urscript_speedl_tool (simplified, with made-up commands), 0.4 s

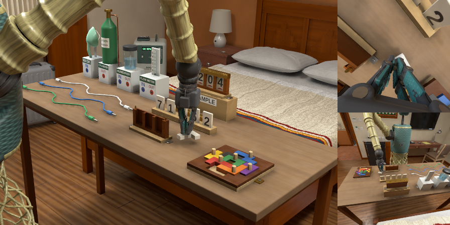R 75 605 1439, 1 100 0, 96 0 -29, 8. Camera 665, 1 36 93, 100 -1 0

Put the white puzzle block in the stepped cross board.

speedl(in_tool([-0.063, 0.043, -0.160, 0.01, -0.01, -0.74]), a=5)
rq_move(255)
